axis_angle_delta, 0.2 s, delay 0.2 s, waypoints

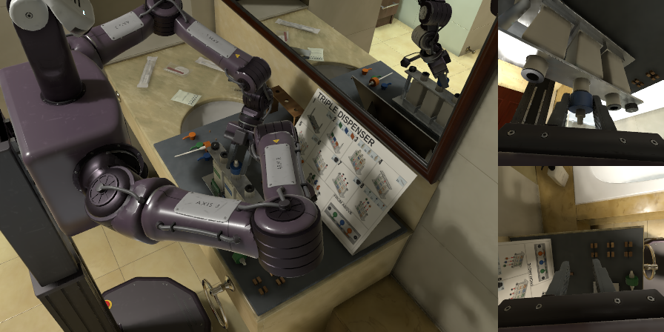R 440 -271 229, 24 -19 -95, -97 -2 -24, 35. L 417 2 192, -49 -29 -82, 50 -87 1, 35. Base. Camera 31 -716 1080, 35 58 -73, 87 -50 1

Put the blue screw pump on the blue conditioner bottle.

right position: 0.0 0.0 0.0
left position: 0.1 0.0 -0.8; rotation: -0.77 0.23 -0.59 0.7; gripper: 0.0
base: 0.0 0.0 0.0
